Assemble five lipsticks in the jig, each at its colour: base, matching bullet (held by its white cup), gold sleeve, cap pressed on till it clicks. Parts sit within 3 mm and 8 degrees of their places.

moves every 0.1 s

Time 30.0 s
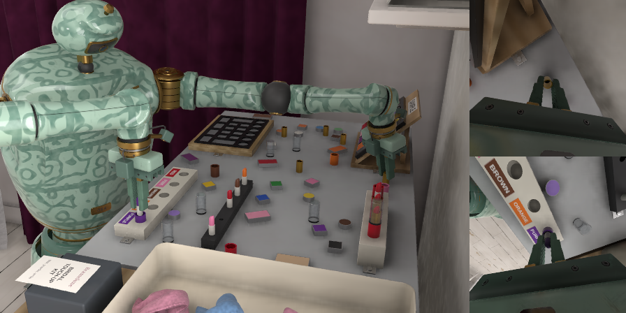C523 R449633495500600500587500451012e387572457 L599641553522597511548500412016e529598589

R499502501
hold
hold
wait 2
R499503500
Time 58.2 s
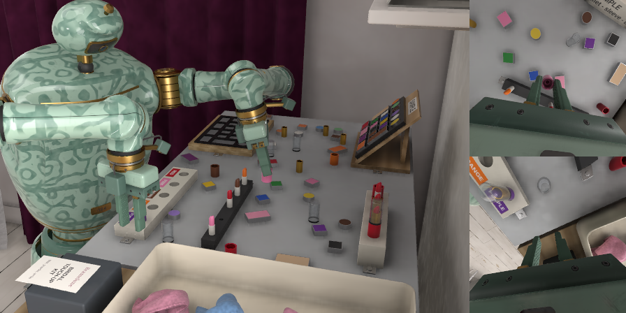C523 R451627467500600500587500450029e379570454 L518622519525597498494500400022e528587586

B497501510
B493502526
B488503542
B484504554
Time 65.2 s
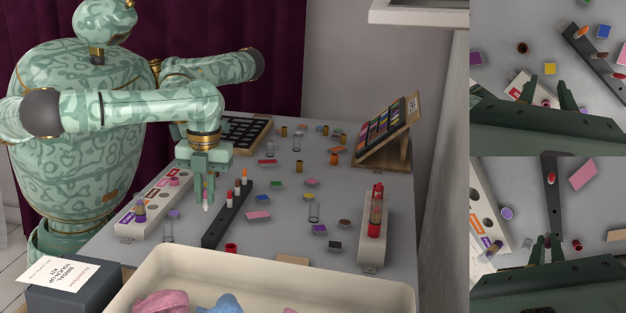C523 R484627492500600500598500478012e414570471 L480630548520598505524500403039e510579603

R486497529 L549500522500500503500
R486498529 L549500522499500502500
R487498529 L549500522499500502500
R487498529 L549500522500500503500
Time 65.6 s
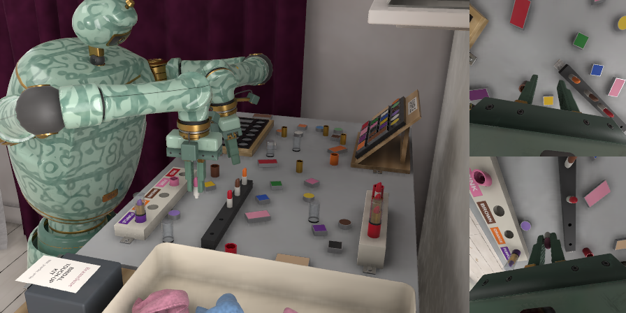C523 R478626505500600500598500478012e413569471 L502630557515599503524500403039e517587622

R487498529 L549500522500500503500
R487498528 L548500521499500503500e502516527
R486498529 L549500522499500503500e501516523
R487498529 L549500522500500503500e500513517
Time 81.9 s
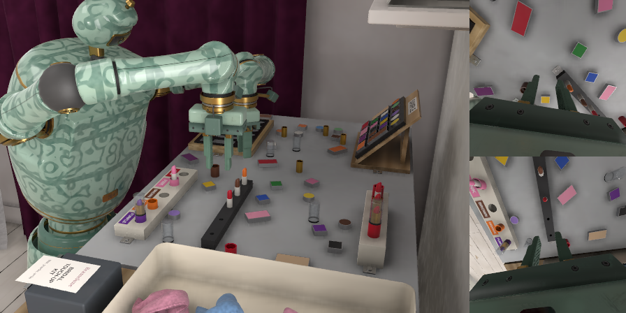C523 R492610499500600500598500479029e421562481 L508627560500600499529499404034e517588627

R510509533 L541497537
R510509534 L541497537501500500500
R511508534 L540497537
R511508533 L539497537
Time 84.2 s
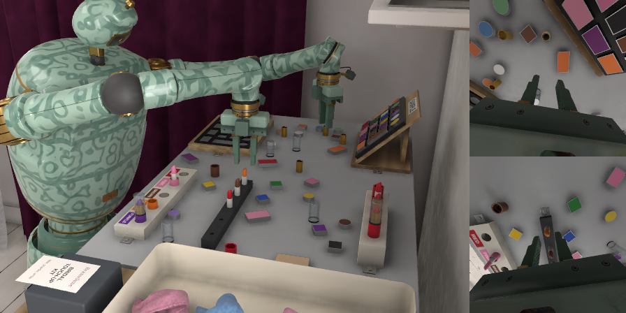C523 R506627543500600500598500479029e442572507 L567627613500600500529500404034e514595656

R499499500
hold
hold
R499504500
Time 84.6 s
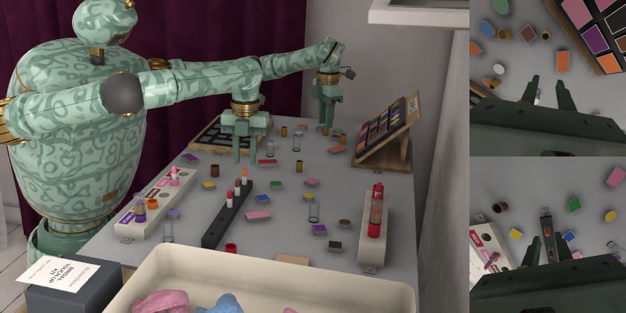C523 R506627543500600500598500479029e442572507 L567627613500600500529500404034e514595655

R498509500
R498514500
R498518500
R499518500
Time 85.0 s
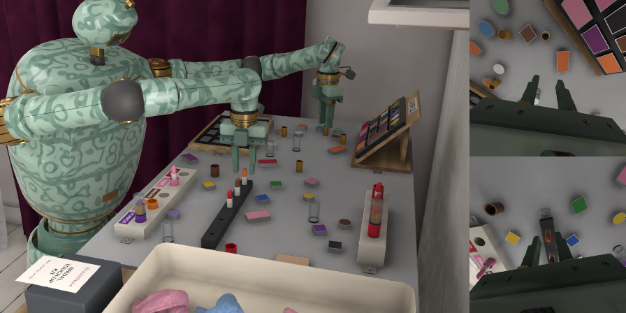C523 R505634543500600500598500479029e443575505 L567627613500600500529500404034e514595655

R499515500
R500509500
R499504500
R499502500
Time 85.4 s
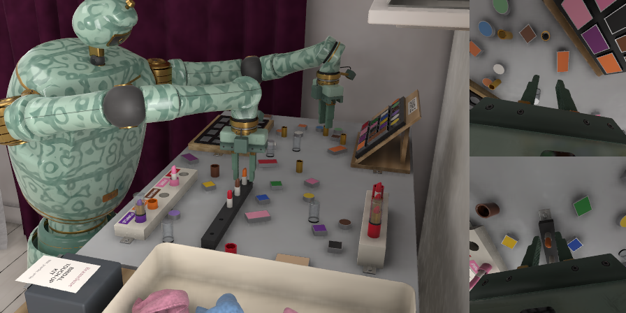C523 R505638542500600500598500479029e443578505 L567627613500600500529500404034e514595655

hold
hold
R499499501500500500480
hold
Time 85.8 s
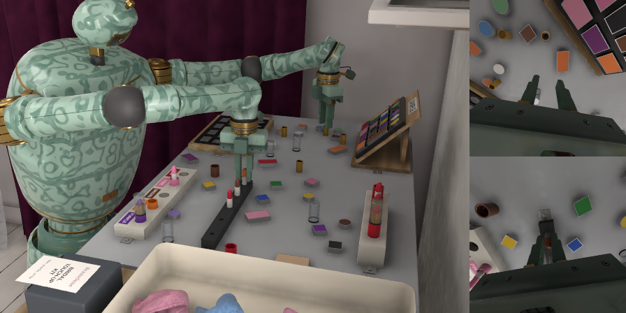C523 R505638542500600500598500478012e443578505 L567627613500600500529500404034e514595655

hold
hold
R500498500
R499493500
R499488500
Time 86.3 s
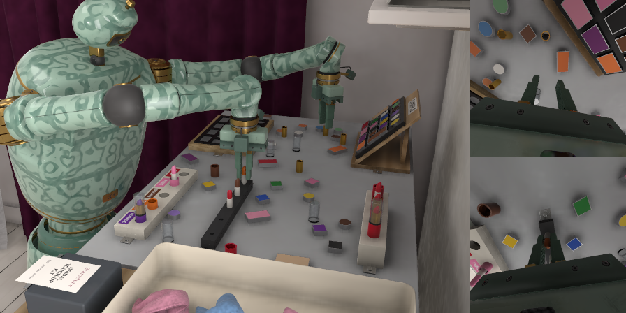C523 R505637542500600500598500479012e443578505 L567627613500600500529500404034e514595655

R499484500
R500483501
R500487501
R499492500
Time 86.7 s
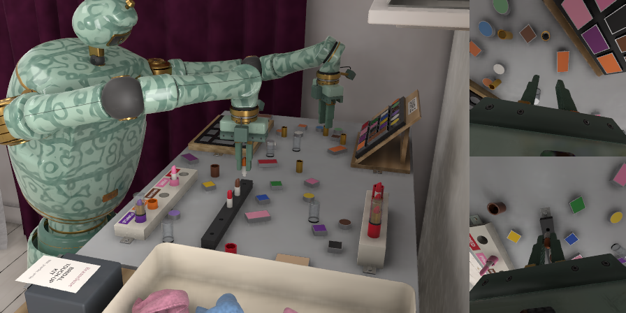C523 R505631543500600500598500478012e442574506 L567627613500600500529500404034e514595655

hold
hold
hold
R494495497 L501497501
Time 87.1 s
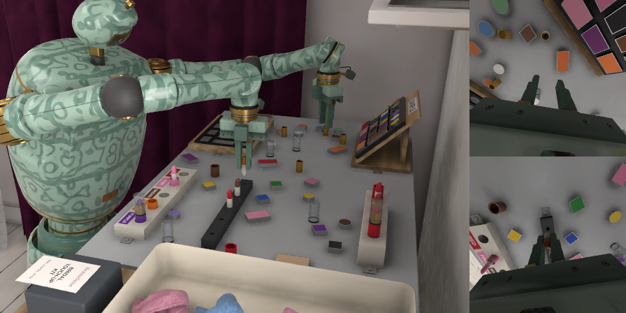C523 R505630542500600500598500479012e442574506 L567627613500600500529500404034e514595655

R487490493 L502495502
R474489485e484494470 L507495506
R462491477 L513498510
R456494473 L519502513
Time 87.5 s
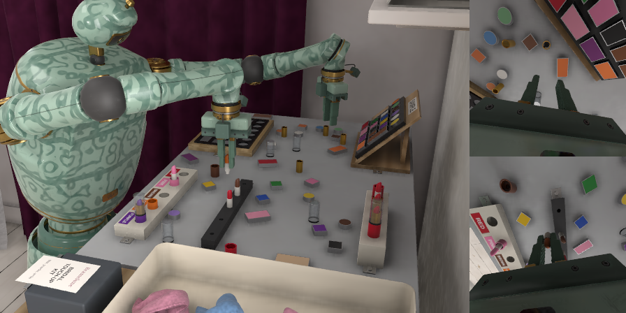C523 R493626534501600500598499479012e435571493 L572626616500600500529500404034e515594653

R454496472 L523507515
R454497472 L523511516
R452497472 L521513515501500500500
R453497472 L515512511
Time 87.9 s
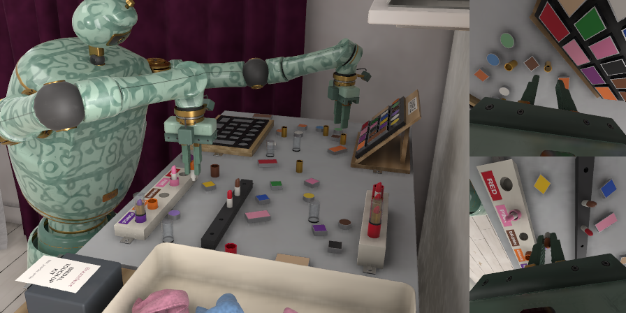C523 R473625522501600500598499479012e419569476 L582631622499600500529500404034e516595646

R453498472 L510512507
R455501473 L505509504
R460504476 L501506502
R472507484
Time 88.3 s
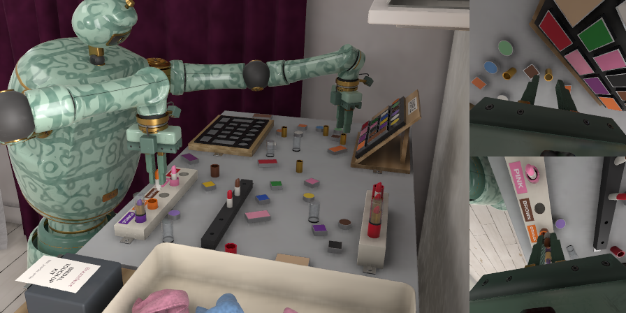C523 R455626511501600500598499478012e401570464 L583635623499600500529500404034e517596644

R486509492
R496507498 L500500500
hold
R499500500
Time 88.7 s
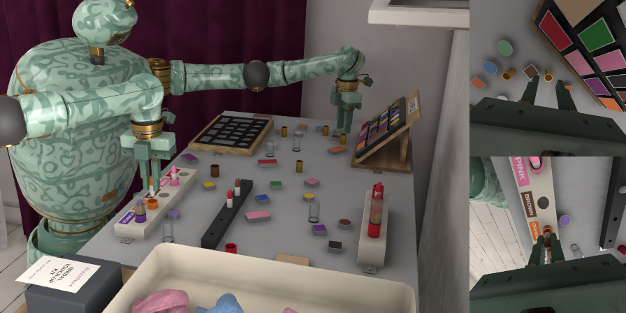C523 R453628510500600500598500479012e398572462 L583635623500600500529500404034e517597644

hold
hold
hold
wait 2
R499500500 L501502500
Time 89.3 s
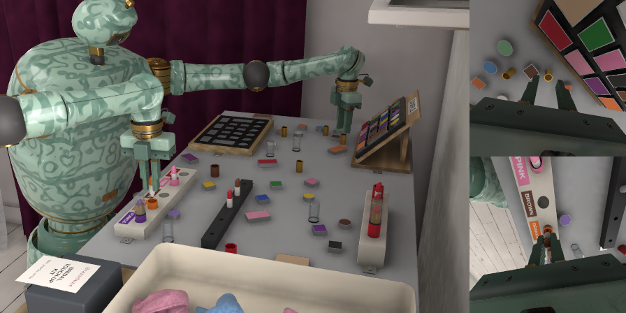C523 R453628510500600500598500479012e398572462 L584635623500600500529500404034e517597644

R499502499 L501505500
R500504499 L501508500
R500505500 L500510501
R499506500 L500511500
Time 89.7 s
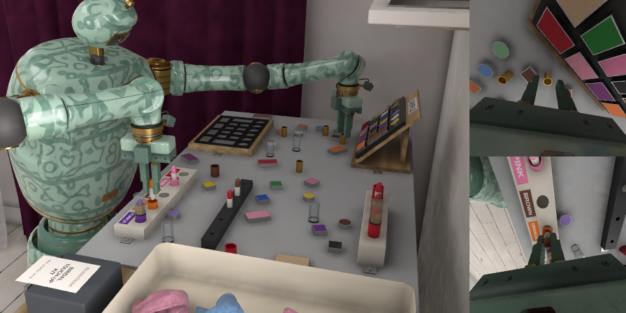C523 R453630509500600500598500479012e398572462 L584639623500600500529500404034e517598644

R499506500 L500510500
R499505500 L499506500
R499504500 L499502501500500500477
R500503500
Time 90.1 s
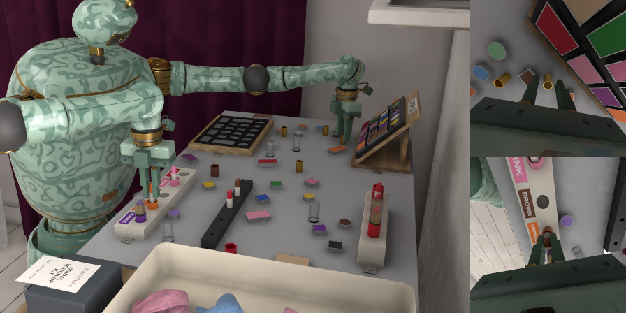C523 R453633509500600500598500479012e398574461 L584642623500600500529500404018e517600644

R500503500
hold
R499501501
hold
hold
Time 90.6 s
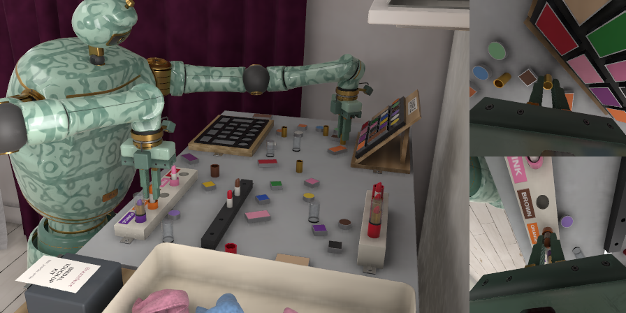C523 R453633509500600500598500478012e398574461 L584642623500600500529500404016e517600644

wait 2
R500503500
R500506500 L499497500
R499507500 L499492500
R499507500 L500488500
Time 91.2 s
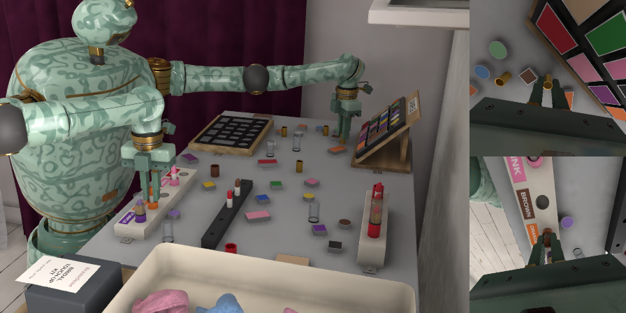C523 R453635509500600500598500479012e398575461 L584640623500600500529500404016e517599644

L500486500
L500485500
R500502500 L500488500
R500500500500500500511 L500492500
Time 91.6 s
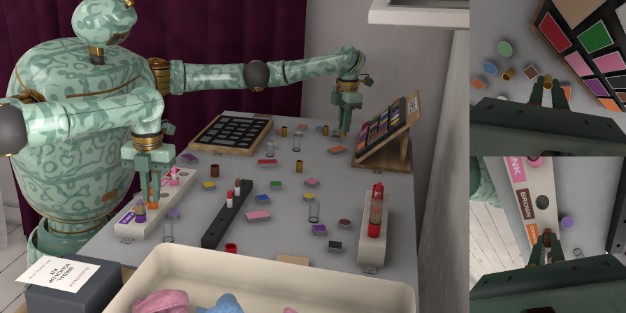C523 R453635509500600500598500479012e398575461 L584635623500600500529500404016e517596643

L500496500
R499499500
hold
hold
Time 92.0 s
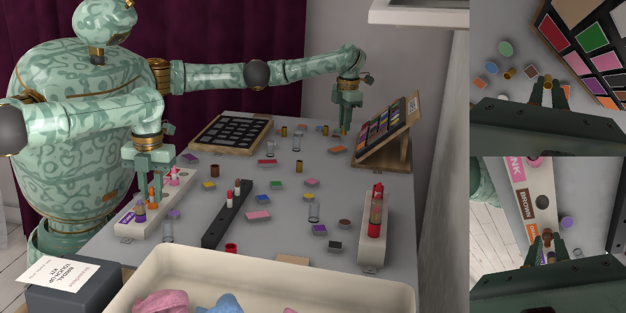C523 R453635509500600500598500478023e398575461 L584634623500600500529500404016e517596643

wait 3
L499499501
hold
L499500501
hold
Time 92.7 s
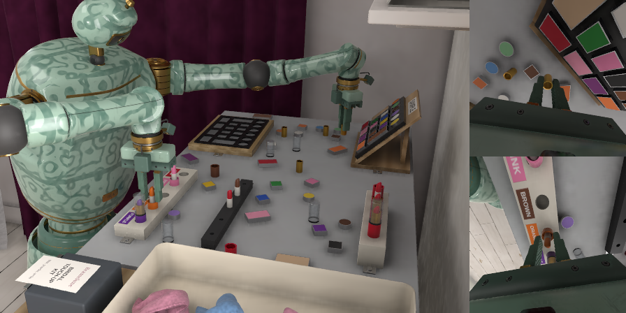C523 R453635509500600500598500478023e398575461 L584634624500600500529500404016e517596643

hold
hold
R500496501 L494494496
R500491501 L488489489500498500500
R499486500 L477488479499496500500
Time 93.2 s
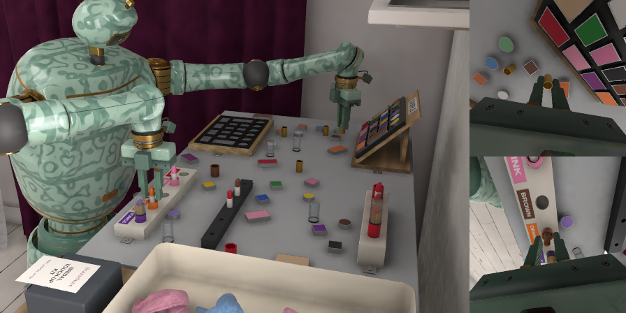C523 R453633509500600500598500478023e398574461 L582632621500600500530500405016e517596645

R499483500 L466490470499495500500
R499482500 L460493466499495500500
R500482499500500500517 L458495464499494501500
R507483494 L457495463499493502500
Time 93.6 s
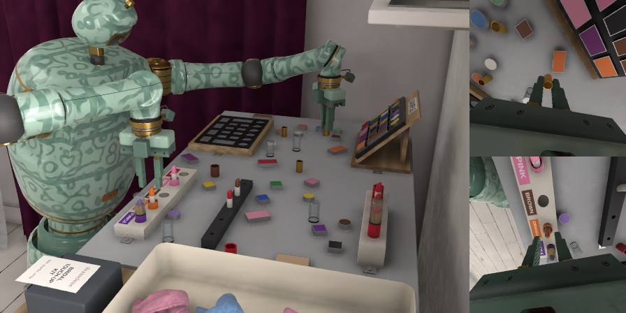C523 R453626509500600500598500478040e397570462 L565628607501600500538500408016e515597653

R514486487 L457495463500493501500
R519493481 L458495463500493501500
R523499478 L458495463499493501500
R524503477 L458495463499493501500
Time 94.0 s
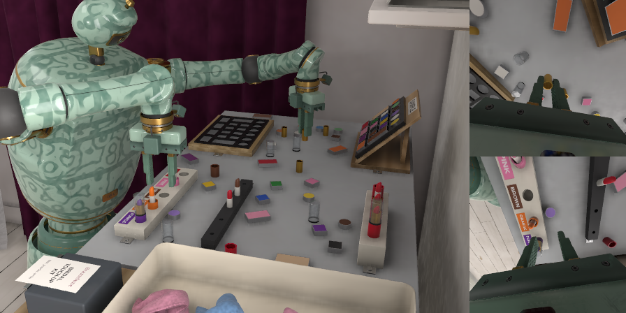C523 R461622501500600500598500478040e399569463 L547627591501600501548500412016e515593652

R524505477 L458494463499493501500
R524506476 L458494462499493500500
R524506477 L458494463499493500500
R524506477 L458494463499492500500
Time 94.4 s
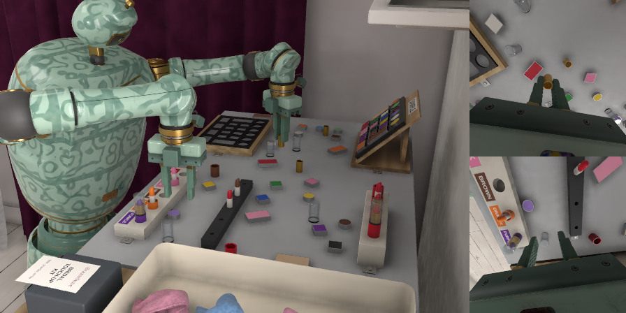C523 R472625491500600501598500478040e404570465 L529625575501600500557500418016e517588643

R525506477 L458494463499492500500
R524506477 L458495463500493501500
R524506477 L457495463500493501500
R524506477 L458495463499492500500
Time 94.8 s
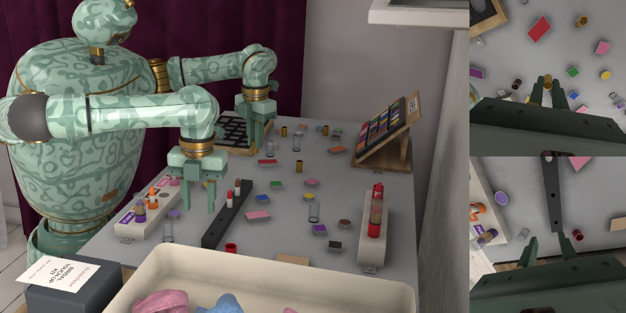C523 R483628481500600501598500478040e411572468 L510623559500600501566501425016e516582628

R524507477 L458494463499492500500e494490461
R524508478 L458494463499493500500
R523509479 L459495464499493500500
R518510483499500500500 L458495464499493500500
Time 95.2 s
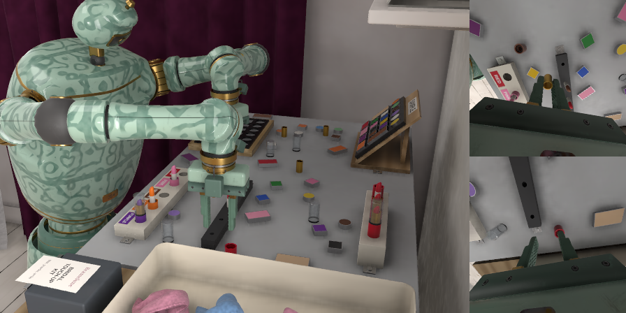C523 R494631471500600501598500478040e421576474 L492621543500600501574501433016e512576610

R513511488 L458495463499493500500
R507510494 L458495463499493500500
R502507498 L459495464498494500500
L457494463498494500500
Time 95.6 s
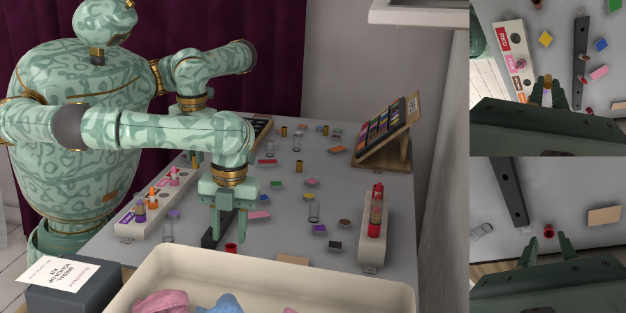C523 R498636467500600500598500478040e426579477 L473619527500600501581500441016e502570592

L458495463499494500500
L460498465499495500500
L464501469499495500500
L476506479
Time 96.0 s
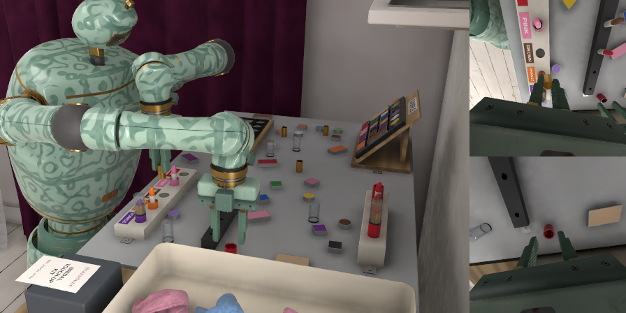C523 R498636467500600500598500478040e425579477 L458618513500600501585501448016e487568576

L489509489498499500500
R500500501 L497506496
hold
L499499501500500500500
